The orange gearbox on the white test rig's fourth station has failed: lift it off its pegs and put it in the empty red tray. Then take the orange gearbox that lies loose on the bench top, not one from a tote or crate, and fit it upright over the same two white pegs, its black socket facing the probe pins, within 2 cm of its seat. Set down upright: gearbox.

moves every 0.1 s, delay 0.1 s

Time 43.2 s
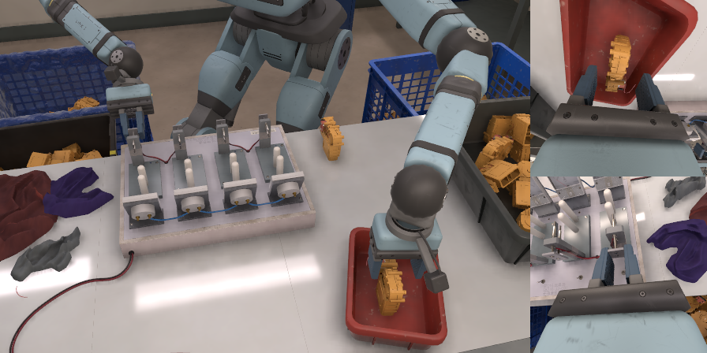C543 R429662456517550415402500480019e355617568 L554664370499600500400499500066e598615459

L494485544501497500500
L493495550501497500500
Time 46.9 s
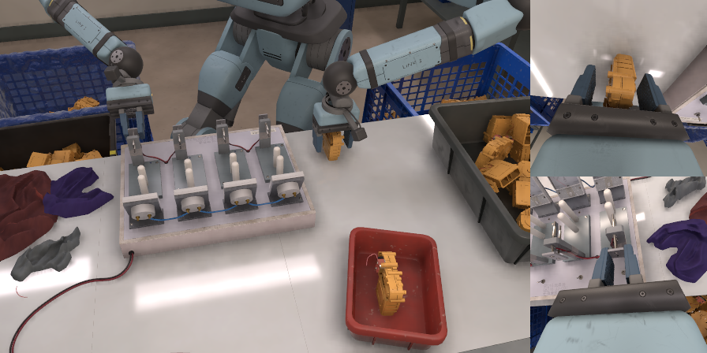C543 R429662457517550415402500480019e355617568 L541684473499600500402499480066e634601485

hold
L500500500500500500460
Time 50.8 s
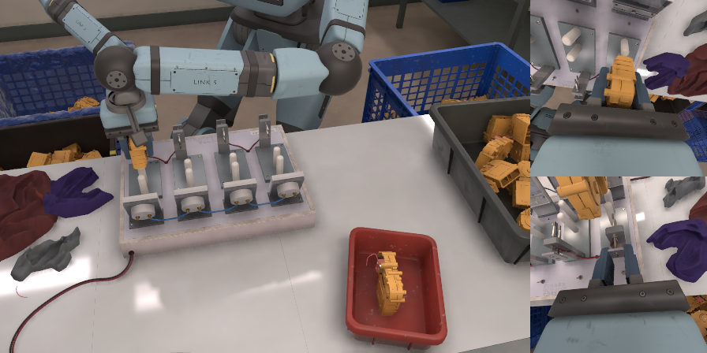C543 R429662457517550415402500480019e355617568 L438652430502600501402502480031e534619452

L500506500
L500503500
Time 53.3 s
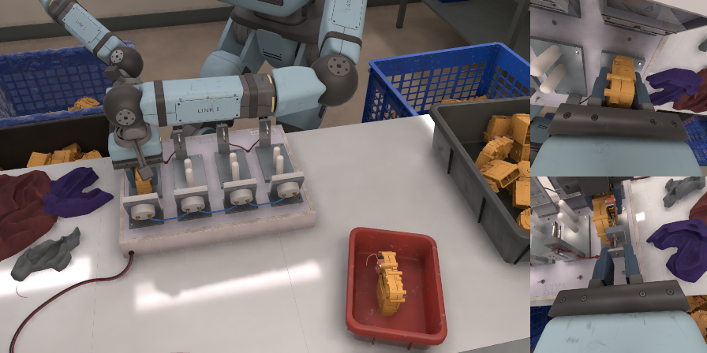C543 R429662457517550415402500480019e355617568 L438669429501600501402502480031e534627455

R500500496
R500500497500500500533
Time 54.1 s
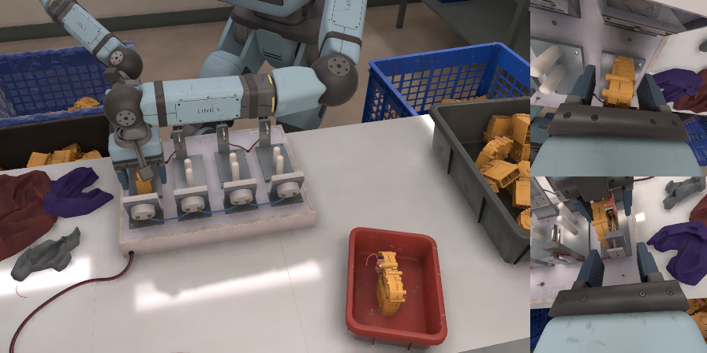C543 R429662455517550415402500480052e356617567 L438669429501600501402502480066e534627455

R499497506 L500473501e501487495
R497492513 L501462501500500500528e501483494
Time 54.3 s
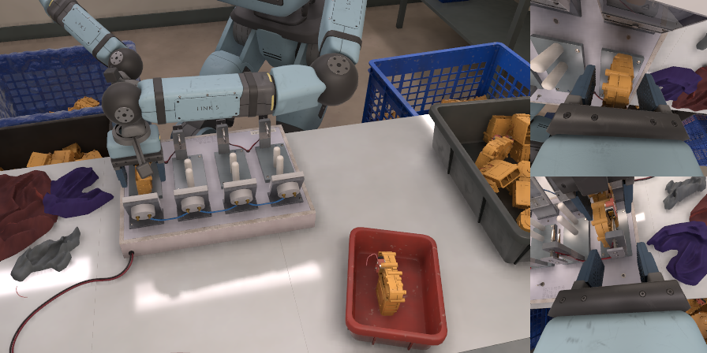C543 R429662455517550415402500480052e356617567 L438667429501600501402501480066e534625454

R495484523 L502455502e501481493
R493477532 L505454505e504481493
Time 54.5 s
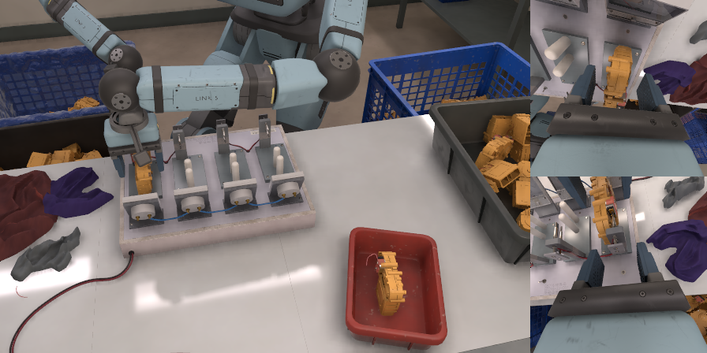C543 R428661458517550415402500480052e354616569 L438659429501600501402501480067e534621453

R493472534 L511460512
R493471531e482481521 L516469517
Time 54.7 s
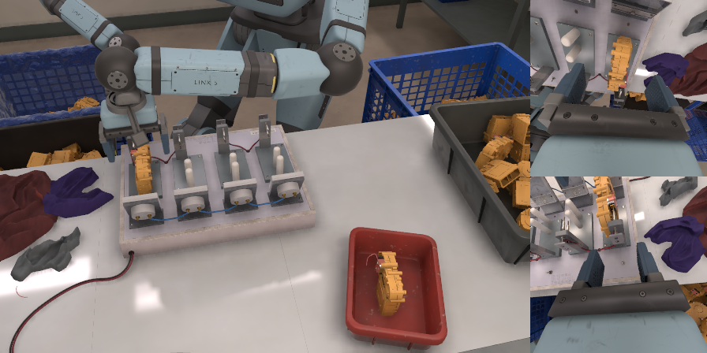C543 R427656465517550415402500480052e350614574 L439648430501600500402501480094e535617452

R495477524e486483516 L515481516e516488495
R497485515e492488510 L511490511e514486495
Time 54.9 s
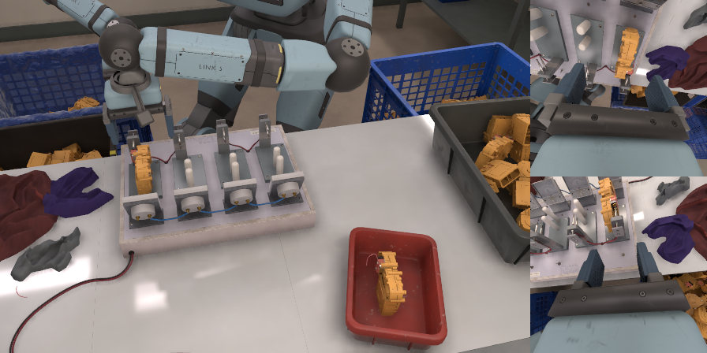C543 R426649472517550415402500480052e346610579 L442641434501600500402501480094e539615450

R498493507 L506497506e508491497
R498497503 L502499503
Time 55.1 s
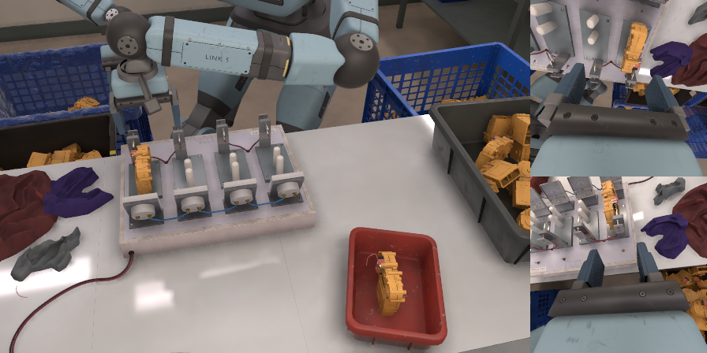C543 R425646475517550415402500480052e344607581 L445639437501600500402501480094e542612449

R500499501
hold
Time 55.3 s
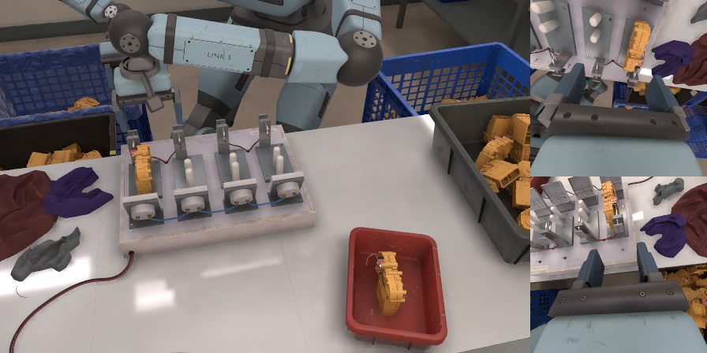C543 R425645476517550415402500480052e343606582 L446638437501600500402501480094e543611449

hold
hold
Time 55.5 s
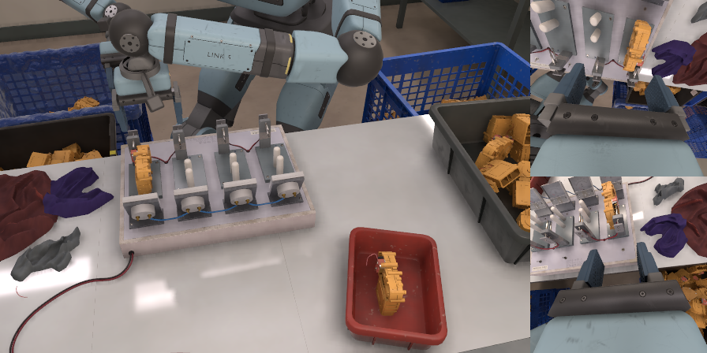C543 R425645476517550415402500480052e343606582 L446638437501600500402501480094e543611449

hold
hold
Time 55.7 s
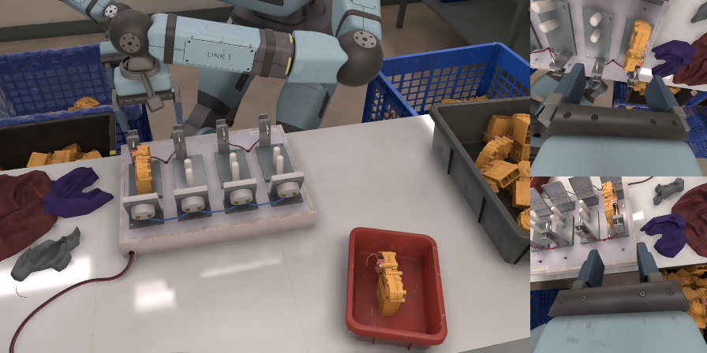C543 R425645476517550415402500480052e343606582 L446638437501600501402501480094e543611449

hold
hold
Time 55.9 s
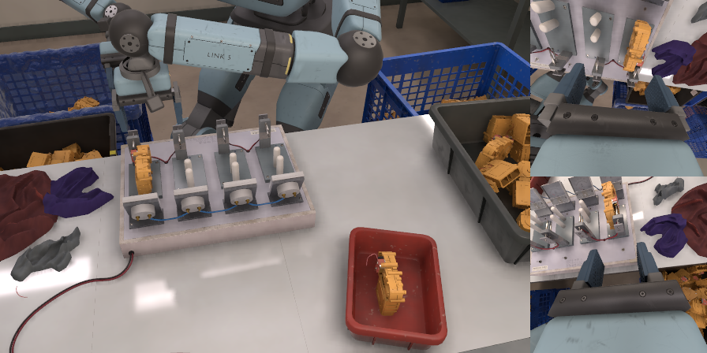C543 R425645476517550415402500480052e343606582 L446638437501600501402501480094e543611449

hold
hold
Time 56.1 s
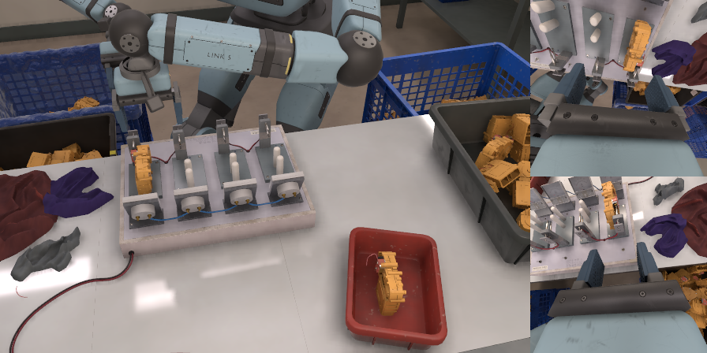C543 R425645476517550415402500480052e343606582 L446638437501600501402501480094e543611449

done
